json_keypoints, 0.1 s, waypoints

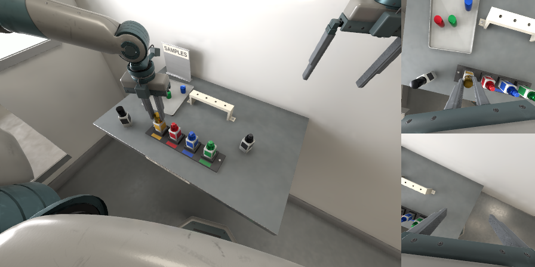R 582 -242 269, 0 0 -100, 0 -100 0, 128. L 469 269 97, 1 0 -100, 11 -99 0, 27. Base. Camera 124 17 538, 56 14 -81, 25 -97 0
{"right": {"points": [582.2, -242.4, 388.7, 582.2, -168.4, 268.7, 582.0, -316.4, 268.7]}, "left": {"points": [468.1, 269.1, 217.1, 471.6, 245.8, 97.1, 466.5, 292.3, 97.1]}, "base": [0.0, 0.0, 0.000]}

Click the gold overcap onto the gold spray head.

{"right": {"points": [583.3, -242.5, 388.3, 583.4, -168.6, 268.2, 583.2, -316.6, 268.3]}, "left": {"points": [469.8, 269.7, 219.1, 470.6, 258.8, 99.2, 468.3, 279.2, 99.1]}, "base": [0.1, 0.1, -0.001]}
